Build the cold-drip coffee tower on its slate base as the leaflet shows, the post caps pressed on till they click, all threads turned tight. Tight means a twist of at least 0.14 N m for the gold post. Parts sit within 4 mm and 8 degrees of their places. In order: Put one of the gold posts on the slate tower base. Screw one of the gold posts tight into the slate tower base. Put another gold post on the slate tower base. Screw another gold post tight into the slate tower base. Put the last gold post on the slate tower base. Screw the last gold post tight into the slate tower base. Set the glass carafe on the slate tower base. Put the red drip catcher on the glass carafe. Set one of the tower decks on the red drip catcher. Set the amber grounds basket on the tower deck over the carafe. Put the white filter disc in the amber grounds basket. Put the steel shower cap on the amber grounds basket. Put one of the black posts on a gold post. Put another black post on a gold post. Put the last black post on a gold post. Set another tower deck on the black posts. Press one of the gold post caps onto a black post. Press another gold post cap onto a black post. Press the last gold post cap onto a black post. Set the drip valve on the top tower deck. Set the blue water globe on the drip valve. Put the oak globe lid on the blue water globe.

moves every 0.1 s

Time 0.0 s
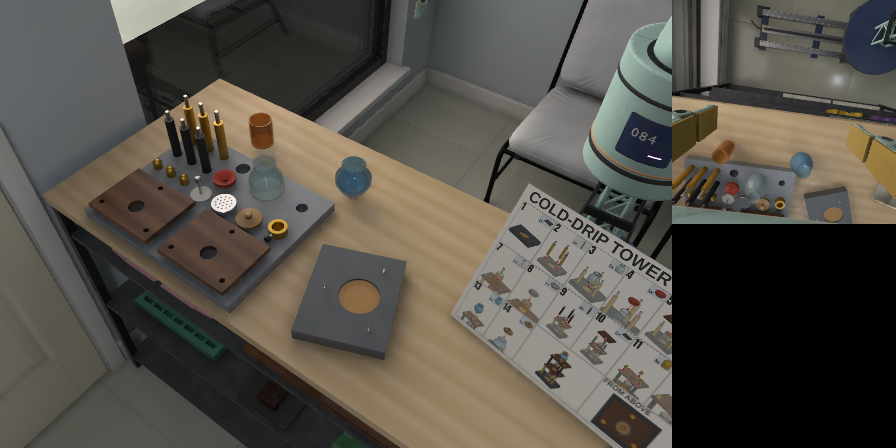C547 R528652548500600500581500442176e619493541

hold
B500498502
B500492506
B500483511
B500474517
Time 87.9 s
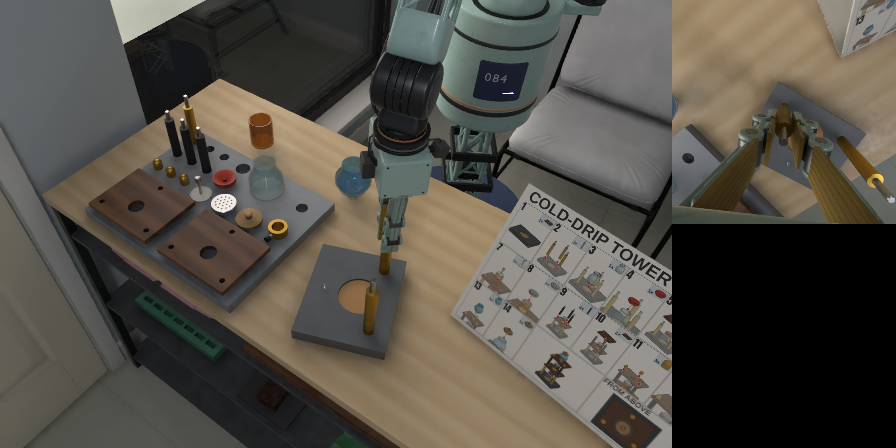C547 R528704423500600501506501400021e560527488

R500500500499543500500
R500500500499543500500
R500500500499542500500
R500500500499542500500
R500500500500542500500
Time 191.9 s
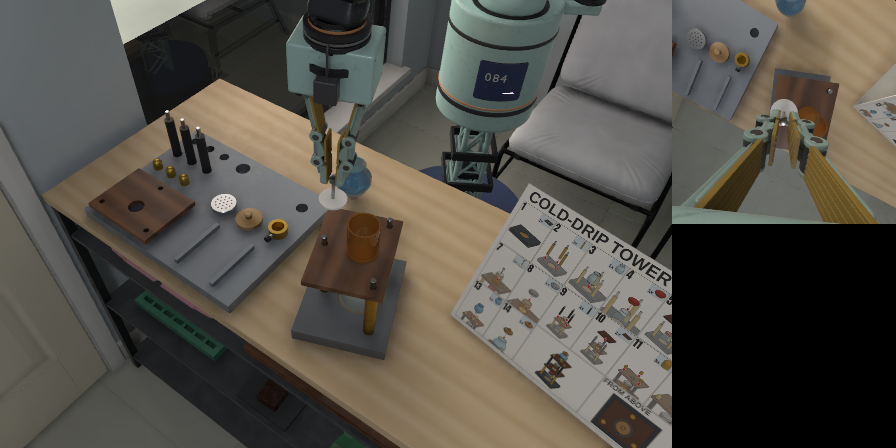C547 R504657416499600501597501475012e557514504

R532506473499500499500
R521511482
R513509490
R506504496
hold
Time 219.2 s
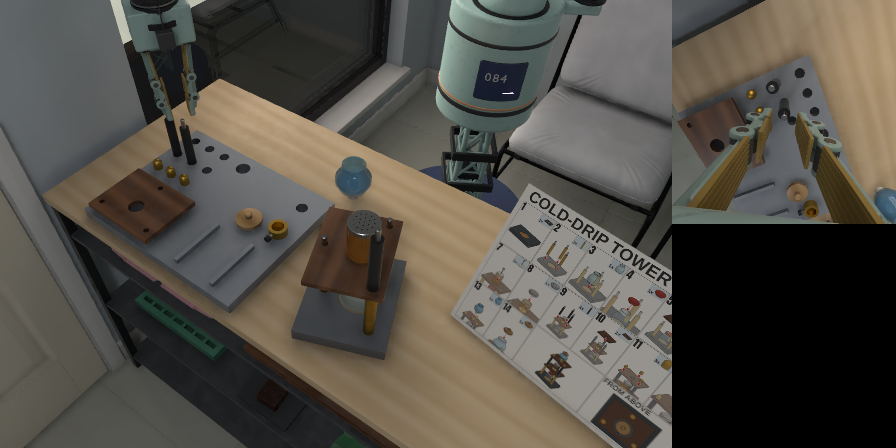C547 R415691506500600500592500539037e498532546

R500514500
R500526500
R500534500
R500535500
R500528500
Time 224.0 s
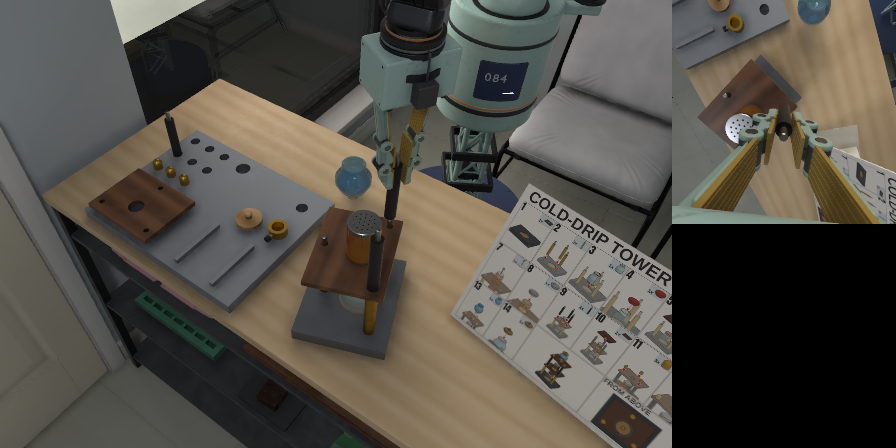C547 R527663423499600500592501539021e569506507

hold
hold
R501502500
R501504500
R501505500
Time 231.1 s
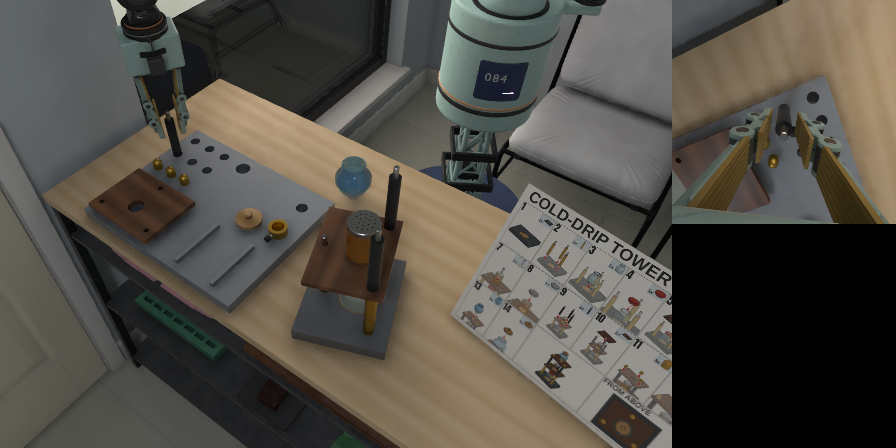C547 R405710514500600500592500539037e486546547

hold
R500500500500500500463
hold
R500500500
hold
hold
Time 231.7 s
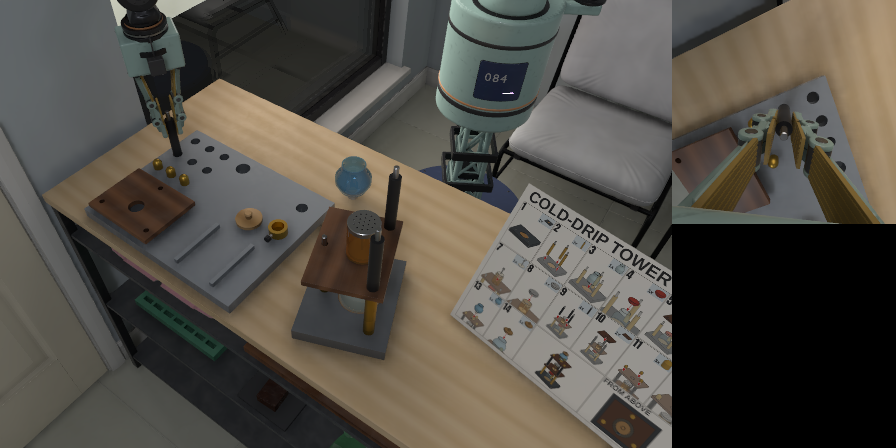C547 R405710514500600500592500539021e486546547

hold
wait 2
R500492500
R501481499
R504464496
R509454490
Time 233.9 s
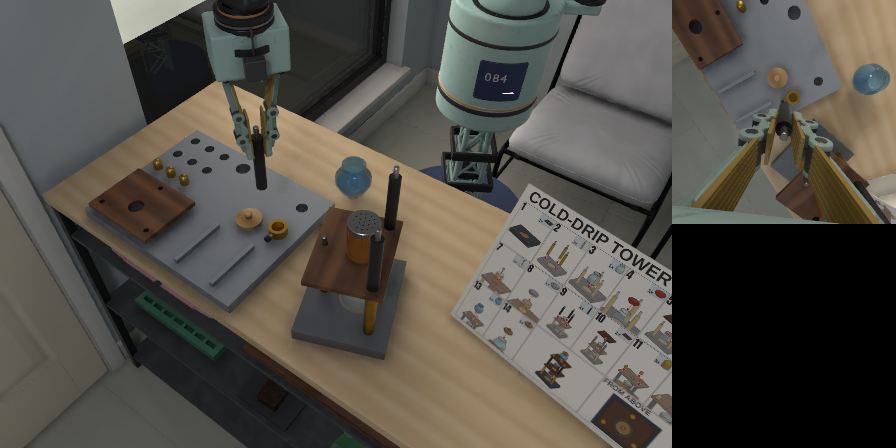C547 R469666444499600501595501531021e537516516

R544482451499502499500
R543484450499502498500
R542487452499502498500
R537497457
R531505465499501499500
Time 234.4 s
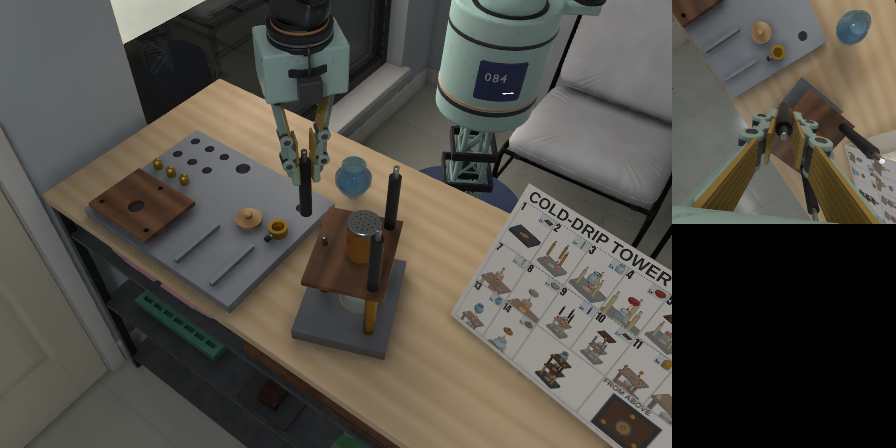C547 R491659420499600501596500527021e550517504

R521510477
R512509486
R504505494
hold
R500500501
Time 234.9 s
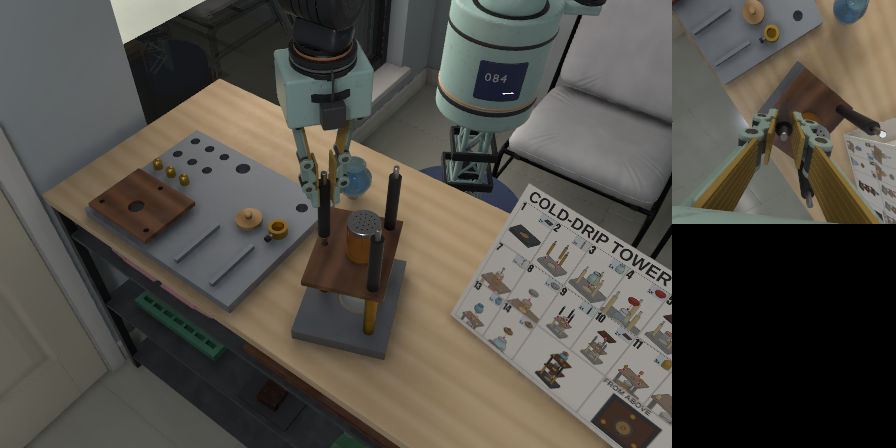C547 R498663413500600500596500527021e552520500

hold
hold
R500501500
R500503500
R500504499
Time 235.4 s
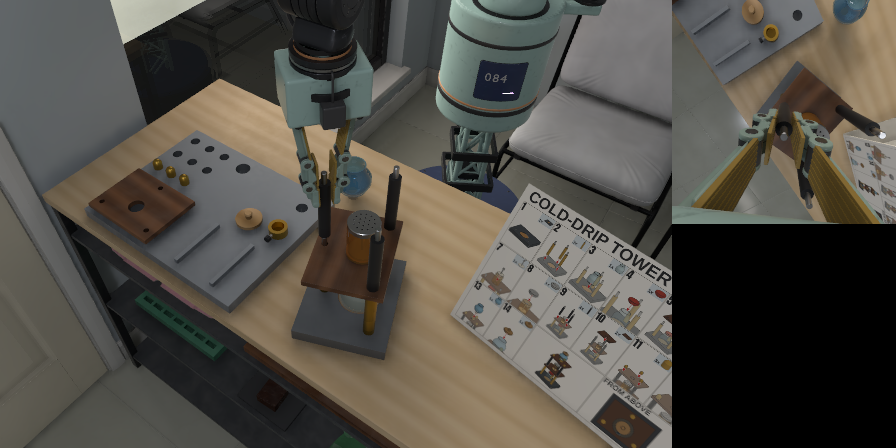C547 R498663413500600500596500527021e552520500

R500504499
R500504500
R500504500
hold
R500501500
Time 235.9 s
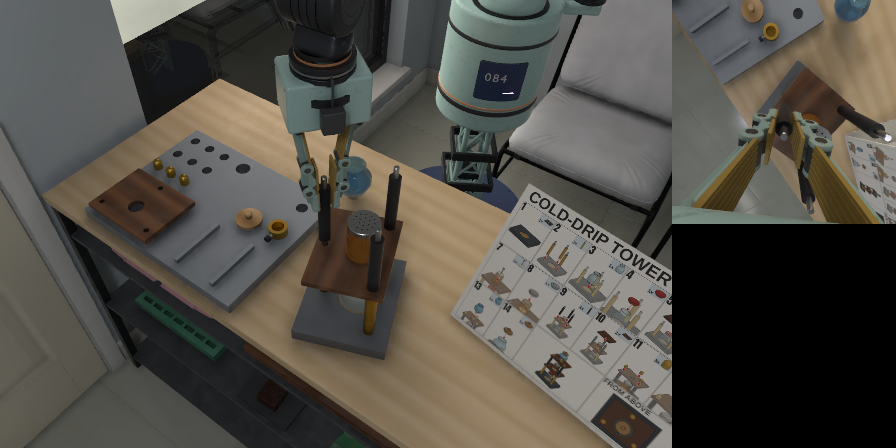C547 R498666412500600500596500527021e551521499

hold
hold
R500503500
R500506500
R500509500
R500508501
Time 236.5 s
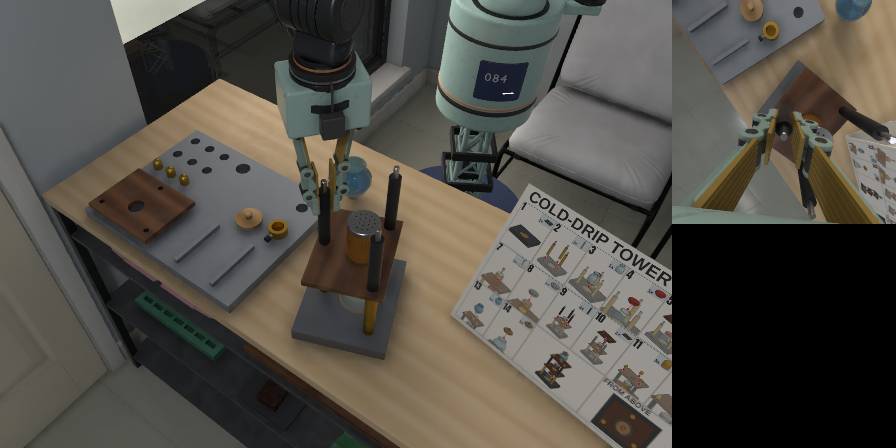C547 R498668412500600500596500527021e551522498

R500506501
R500505500500500500513
hold
hold
hold
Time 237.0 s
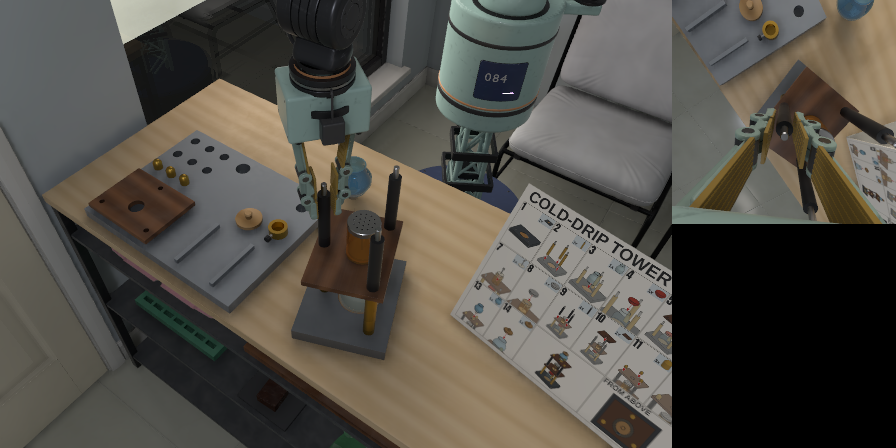C547 R498670413500600500596500527033e550523497

hold
hold
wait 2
R500493500
R500483500
R500466501
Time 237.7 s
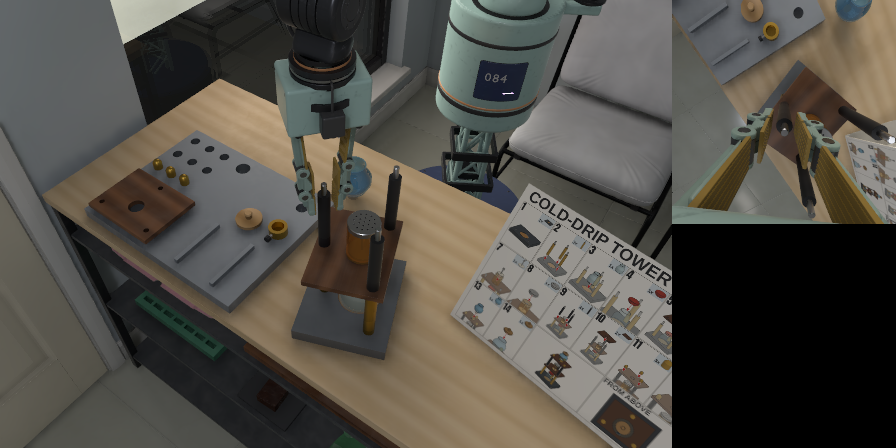C547 R498665413500600500596500527034e551522498

R498455502500502500500
R489454506500508500500
R477463512500516500540
R461483520501526499540
R449500527501534499540
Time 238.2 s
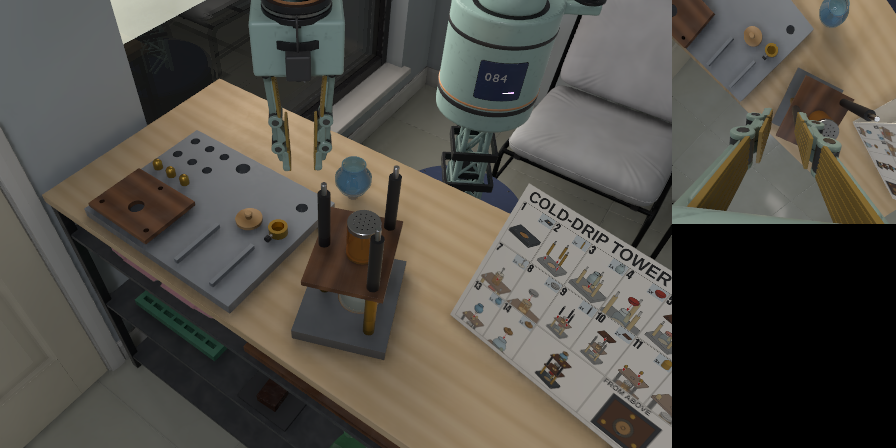C547 R486648419500600500600500499042e550515506

R445518529500538499540
R446526529500537500540
R450533528500535501540
R451539526501533501540
R453541526501532501540
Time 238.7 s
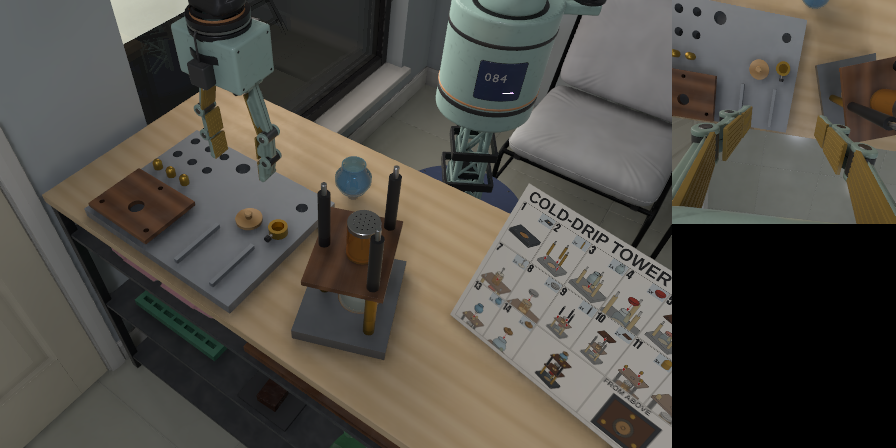C547 R460663432502600500580499440103e532524510

R454541525500532502540
R454542525500532502540
R454542525500532502533
R453542525500531502500
R454542526500531502500
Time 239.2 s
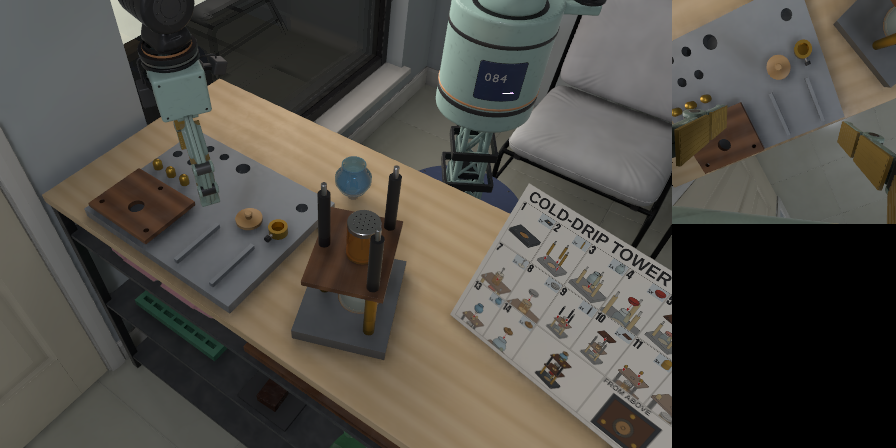C547 R436684445502600500534500406157e514539511

R454542525500531502500
R453542525500532502500
R453541525500532502500
R454542525500531502500
R455542525500531503500
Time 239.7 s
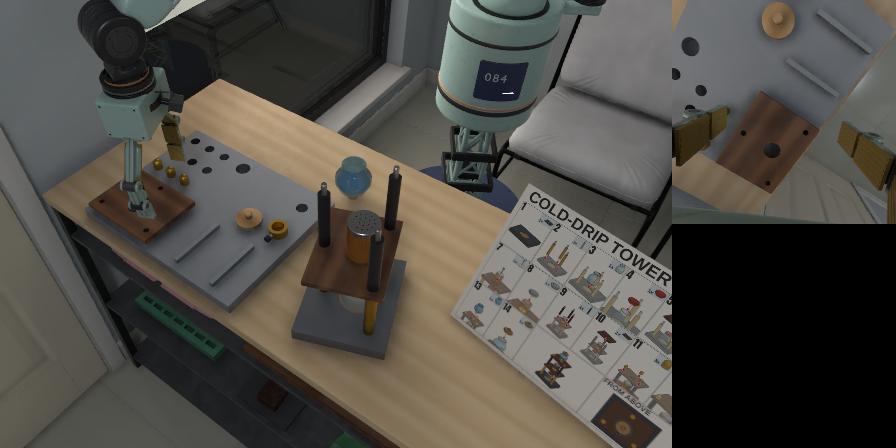C547 R412705457502600501477501403157e496560515

R456540524500530503500
R462535521499525503500
R469531517499520503500
R480522511500514503500
R487514506500508502500
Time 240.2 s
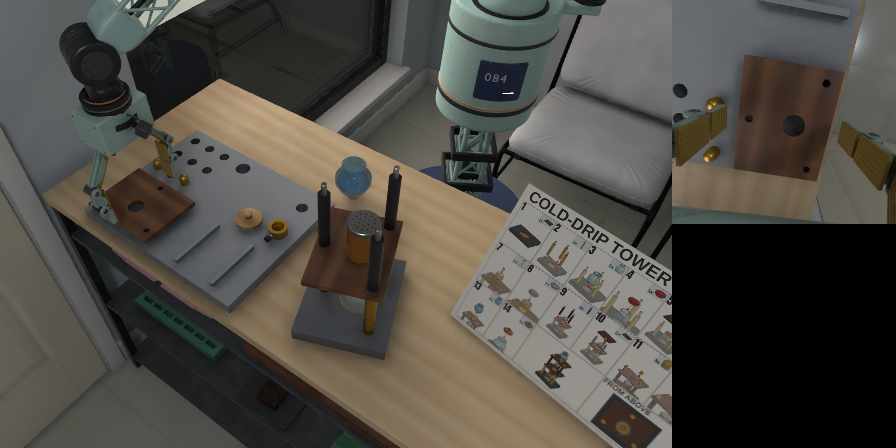C547 R397720466501600500443501418157e484578520

R494507503500503502500
hold
hold
R500500499500500501500
R500501500
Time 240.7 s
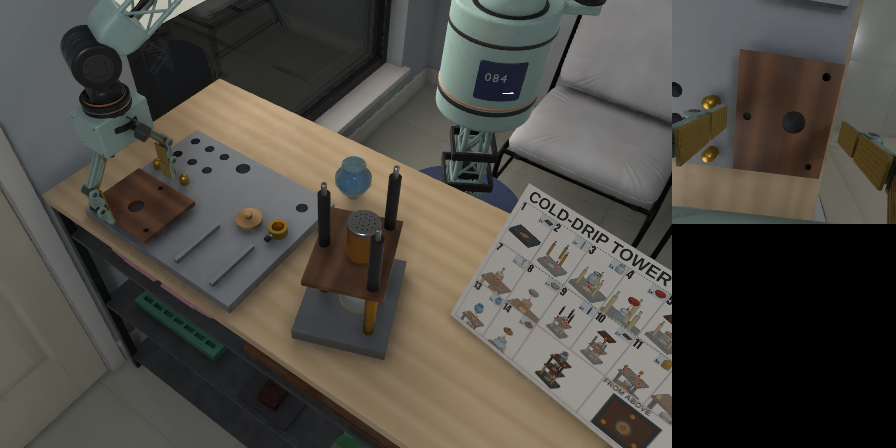C547 R396721466500600500441500419157e483579520

R500507500
R499513500
R499515499
R500512500
R500505500
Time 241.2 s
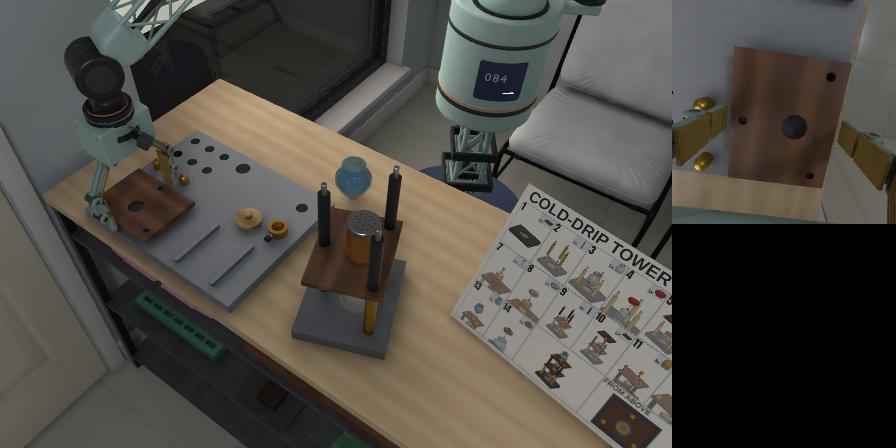C547 R396727466500600500441500419157e482582519

hold
hold
R500500500500500500475
hold
hold
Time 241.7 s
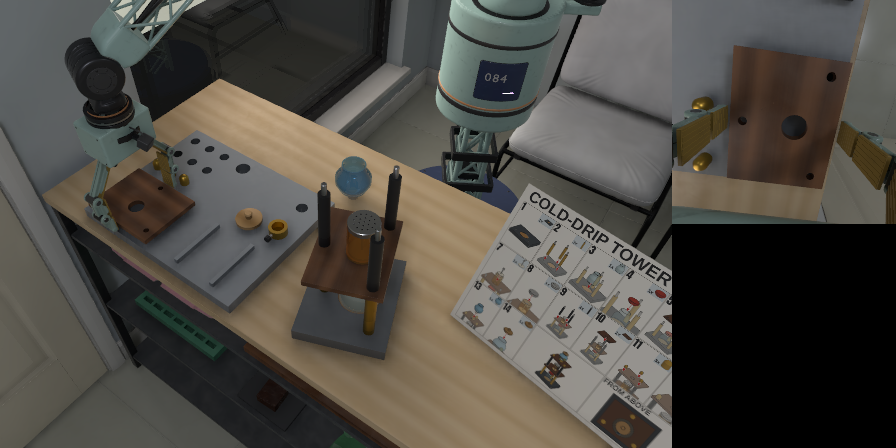C547 R396727466500600500441500419150e482582519

hold
hold
hold
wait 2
R501493499500499500500
R504485498500498500500
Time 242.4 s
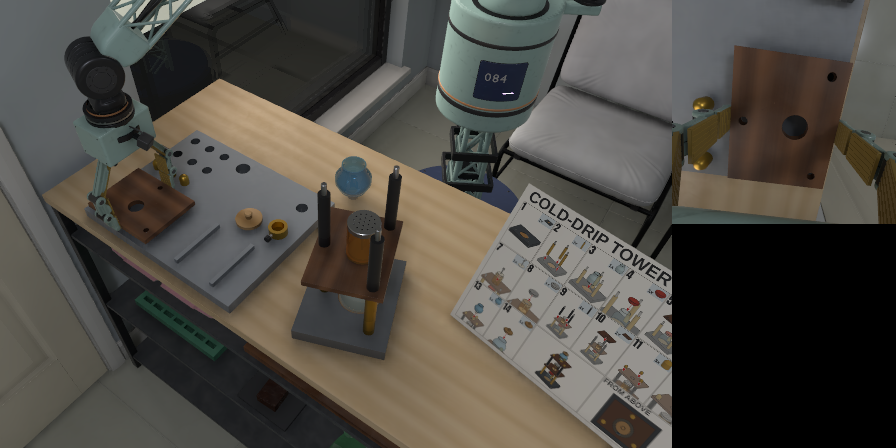C547 R396726466500600500442500418143e483582519

R512470494500494500500
R522461489500490500500
R533456483501485500500
R541458479501481499500
R546460477501478498500
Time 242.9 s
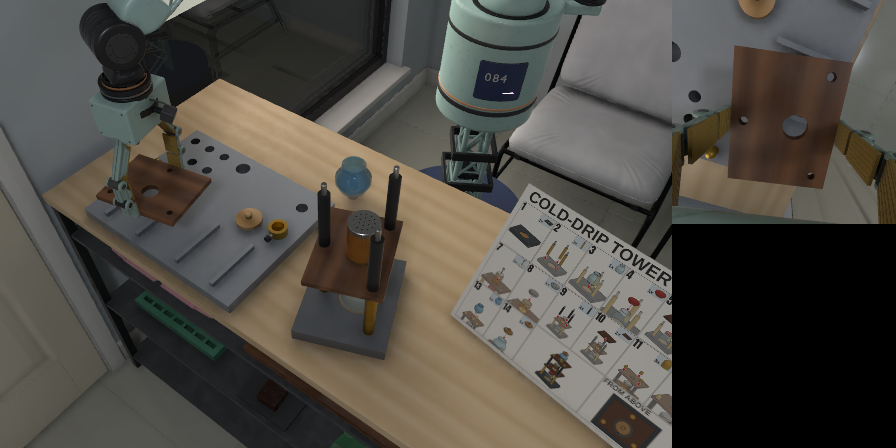C547 R411706458498600499464498407143e493562517

R546460477501478498500
R546459476501478498500
R546460476501478498500
R546461476501478498500
R546460476501478498500
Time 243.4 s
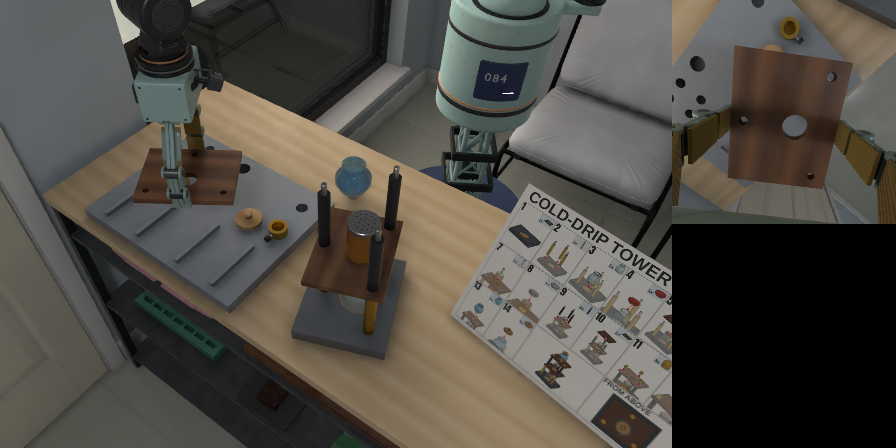C547 R435686447498600499504499400143e511541513

R546460476501478498500
R546460477501479498500
R546460476501479498500
R546460476501478498500
R545460476501478498500
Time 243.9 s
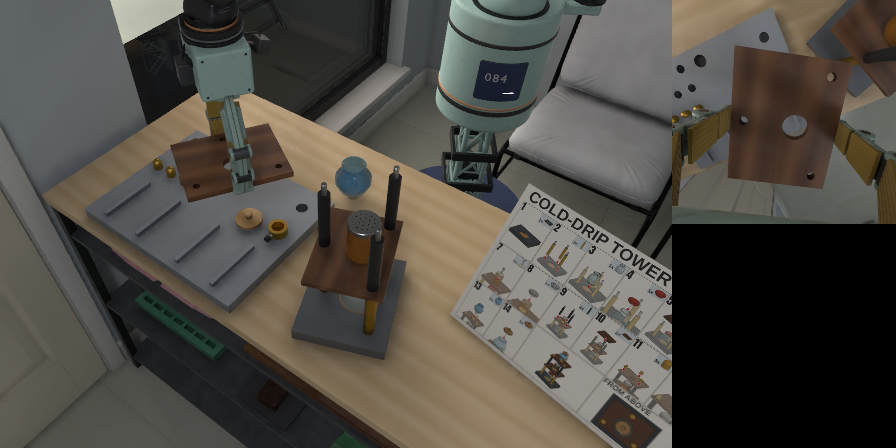C547 R459665435498600499542500409143e529525511

R546461477501478498500
R548465476501477498500
R550471474501476498500
R553481472501474499500
R556491470500473499500
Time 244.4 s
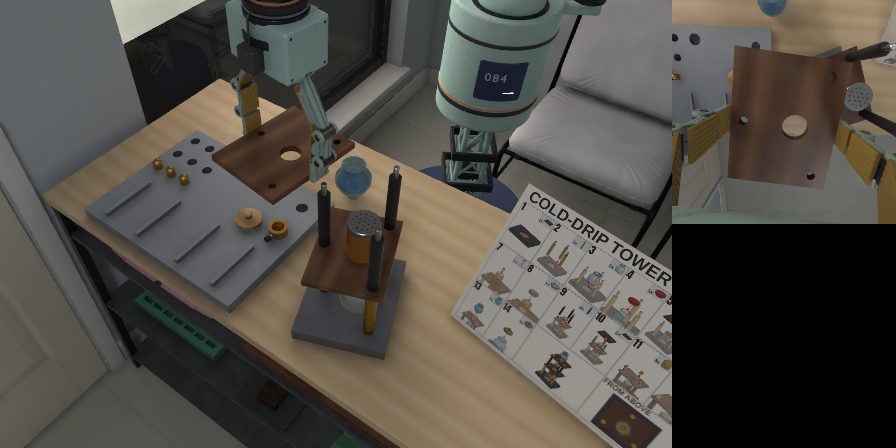C547 R484651422499600500577501436143e546515509

R557499470500473499500
R555504472500474498500
R546507476500478498500
R536510481500483498500
R524510488499489498500
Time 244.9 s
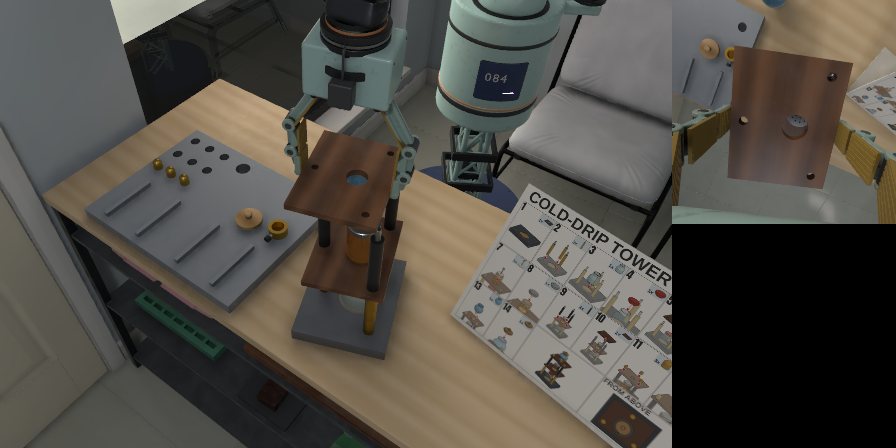C547 R509654410499600501596501471143e559514502

R515507493499493499500
R506502497
hold
R500500500
hold
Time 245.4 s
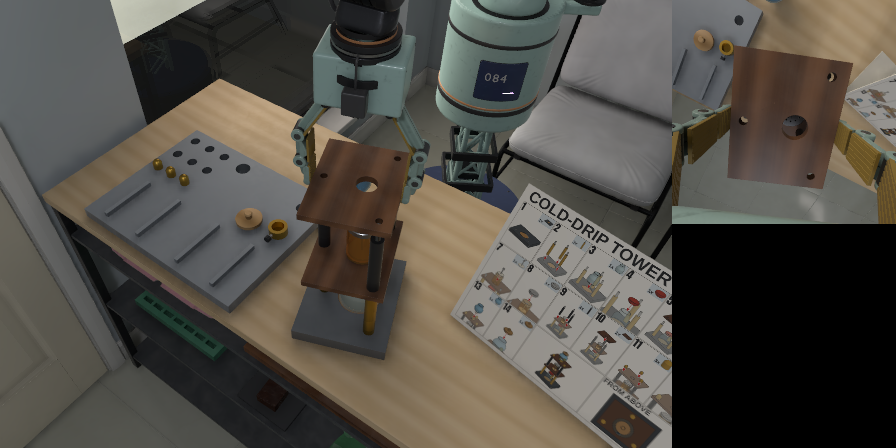C547 R511656409500600500597500475143e561515500

hold
hold
R500501500
R500503501
R500504501
R500504501
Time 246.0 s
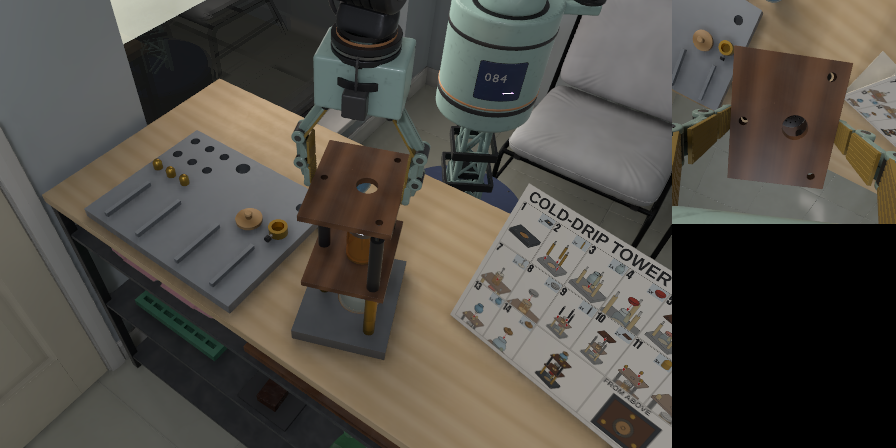C547 R511657409500600500597500474143e561515500

R500503500
R500504500
hold
R500501500
hold
hold
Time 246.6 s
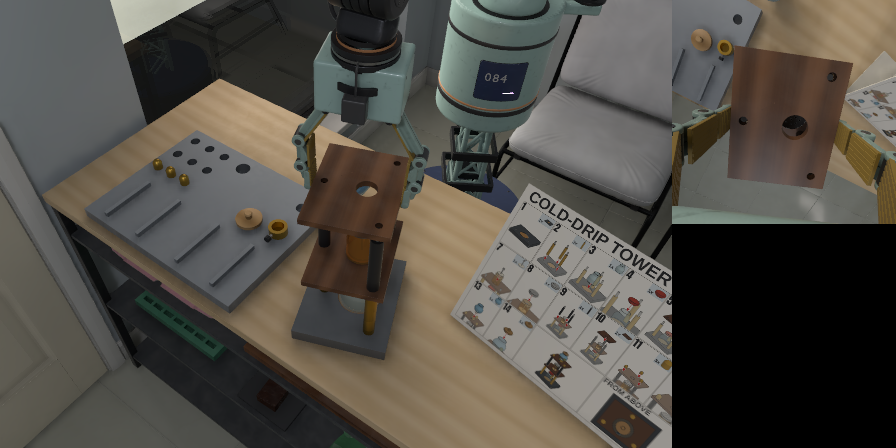C547 R511658409500600500597500474143e560516500

R500503500
R500507500
R500510500
R500509500
R500507500
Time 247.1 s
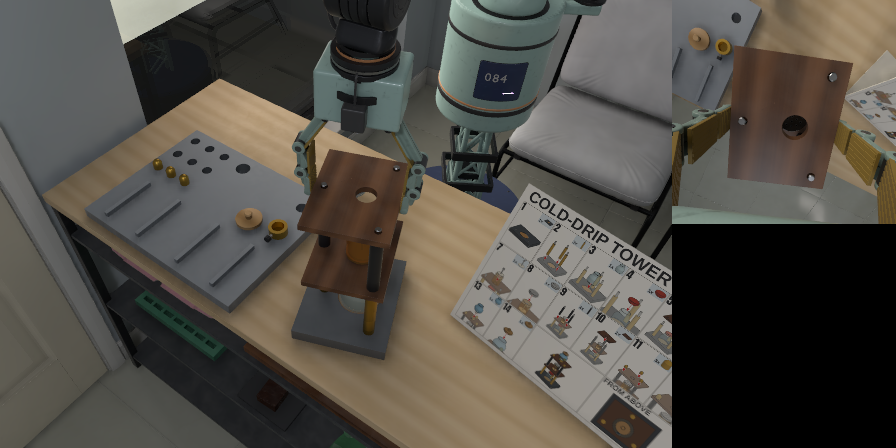C547 R511662409500600500597500474143e560517498

R500505500500500500513
R501503500
hold
hold
hold
hold
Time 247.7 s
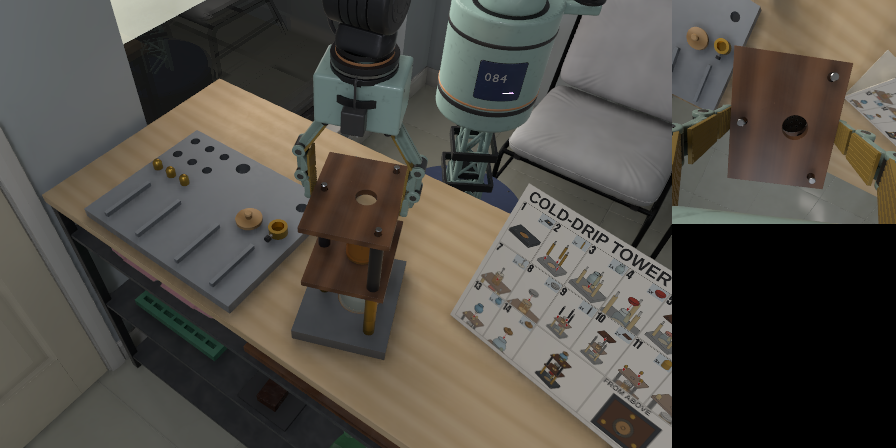C547 R511663409500600500597500474144e559518498

hold
R500501500
hold
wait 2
R499493501
R498484502
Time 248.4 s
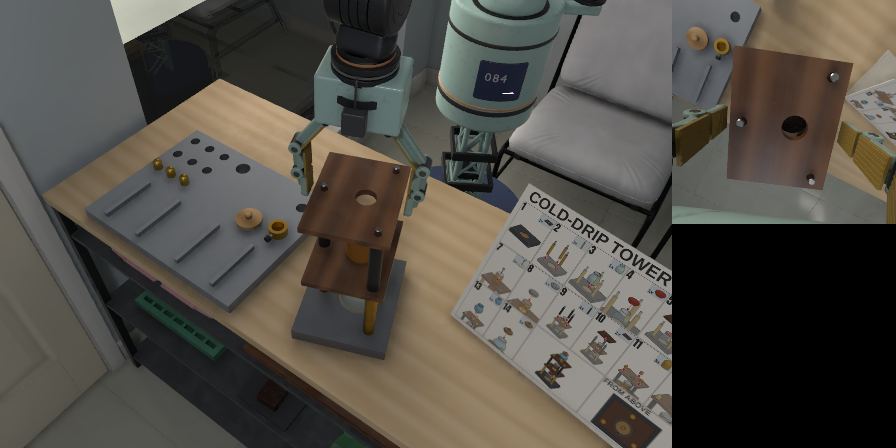C547 R511663409500600500597500474157e559517498

R493470506500499500500
R487462511500497500460
R473468522500494499460
R461481532500493499460
R453498539501491499460
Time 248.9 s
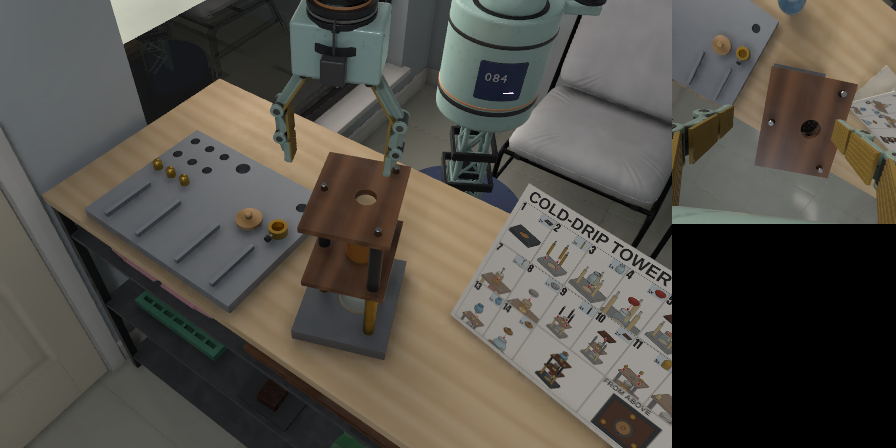C547 R501648418500600499598500482135e557511508

R451507541501491500460
R451512541501491500460
R451514541501491501460
R453519539501491501460
R455524538501491501460
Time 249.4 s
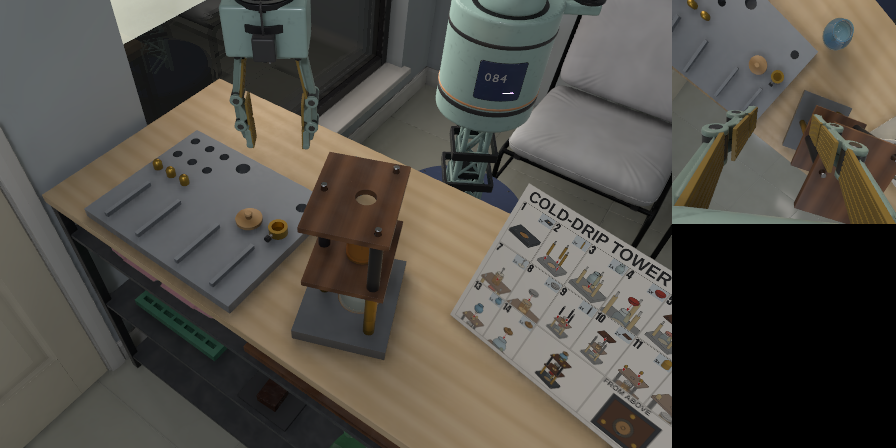C547 R476654438501600499600499498073e542512517

R457533536501492501463
R459537534500492502500
R461540532500493502500
R462541532501493502500
R462542532501493502500
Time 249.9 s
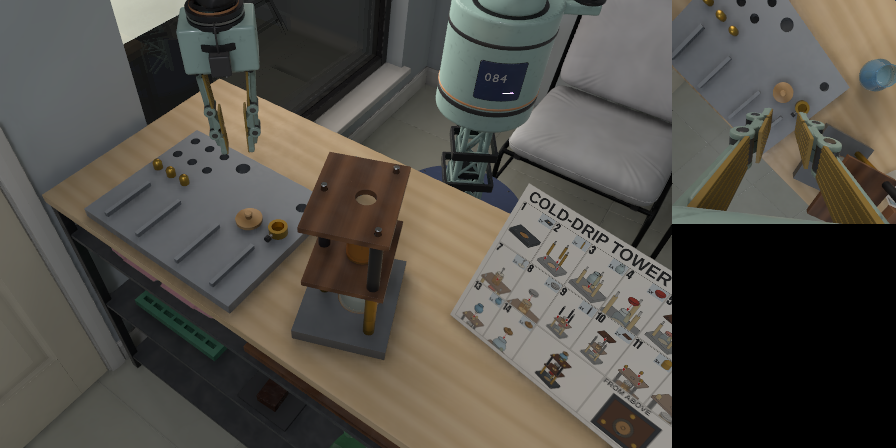C547 R454673456502600500599499513036e525521521

R462542531500493502500
R462542532500493502500
R462542532500493502500
R462541531500492502500
R462541531500492502500
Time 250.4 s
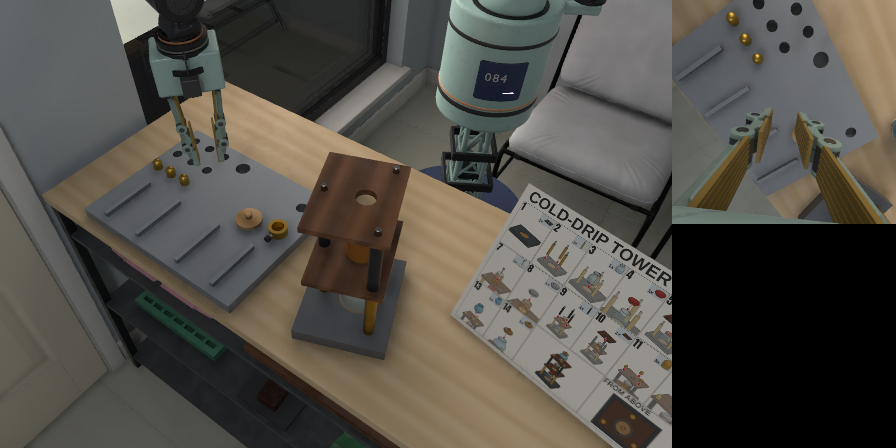C547 R434694472502600500596498526036e508535525

R462541531500493502500
R463540530500494502500
R468536526500494502500
R476529520500495502500
R484520513
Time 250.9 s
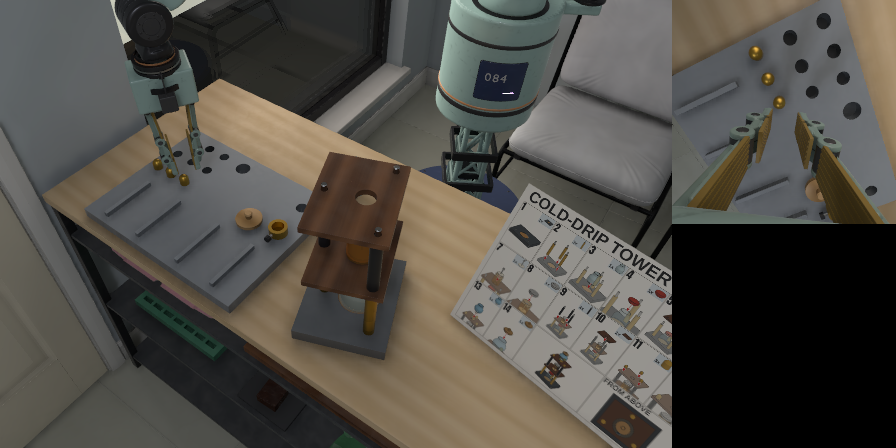C547 R417713486502600500593498537036e492550530

R490513508500498503500
R496506503
hold
hold
hold
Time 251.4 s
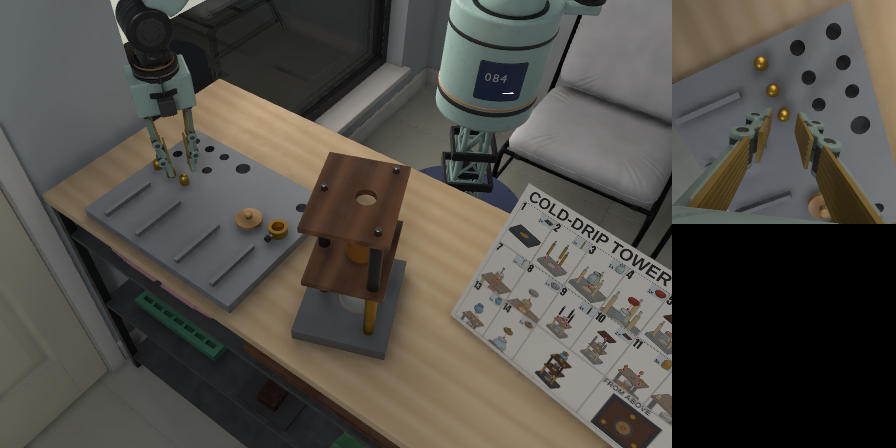C547 R415717488500600500592500539036e491552531

R500505500
R499510500
R499515500
R500516500
R500512500
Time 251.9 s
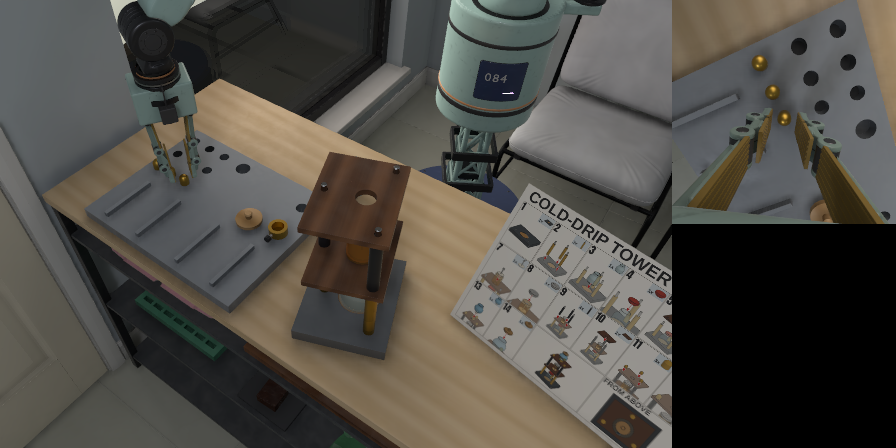C547 R414722488500600500592500539036e489556530

R500508499
R500504499
hold
hold
R500499501500500500464
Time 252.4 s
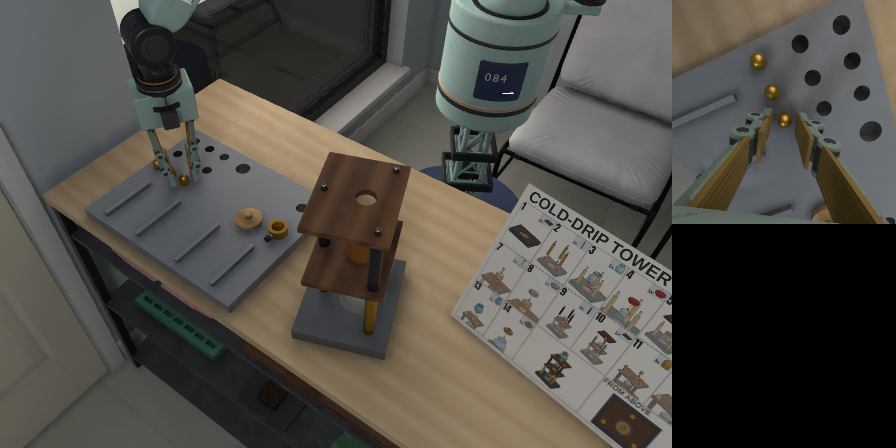C547 R414724488500600500592500539036e488557529

hold
R500500500
hold
hold
hold
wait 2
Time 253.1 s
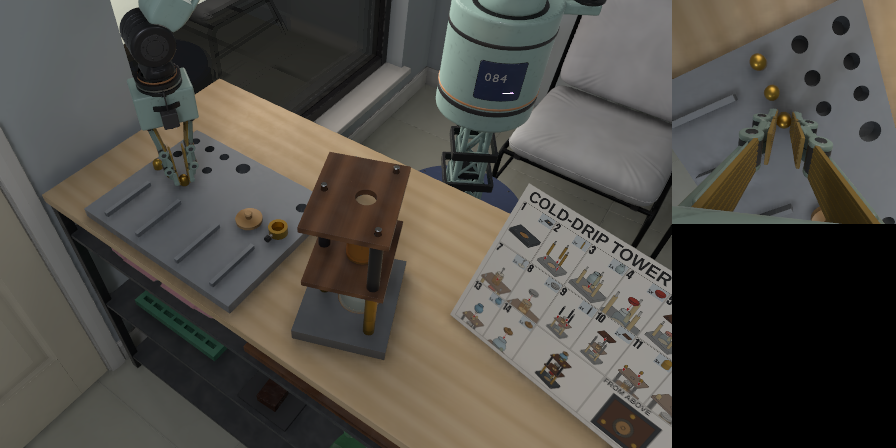C547 R414724488500600500592500539020e488557529

R500493500
R501484499
R506469494
R514459487
R525456476
